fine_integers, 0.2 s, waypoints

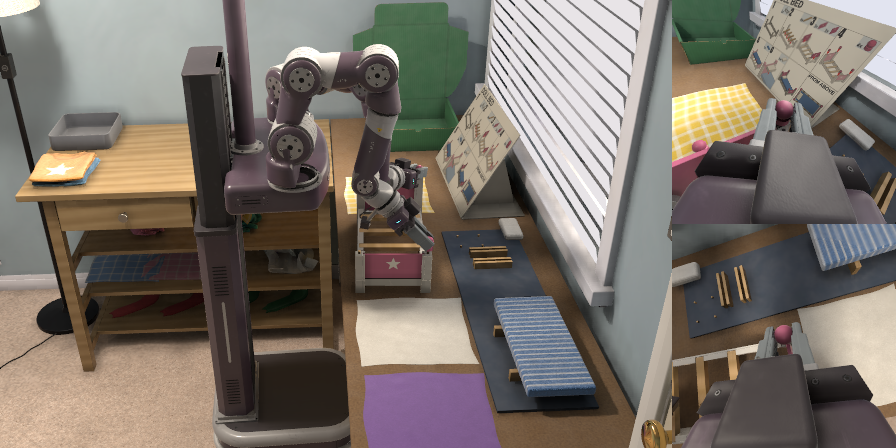R 376 -236 908, 67 -10 -74, -14 -99 0, 24. L 414 106 932, 65 72 -24, 74 -67 0, 24. Base. Camera 50 -1794 1876, 6 86 -50, 100 -8 -2
37557,-23591,90792,28699,-2045,11144,2369,41426,10554,93213,-19515,-8680,-15321,2359,0,0,0

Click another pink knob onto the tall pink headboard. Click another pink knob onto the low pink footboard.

37557,-23589,90780,28696,-2045,11147,1389,41406,10541,93149,-19578,-8647,-15215,4760,-1,2,0
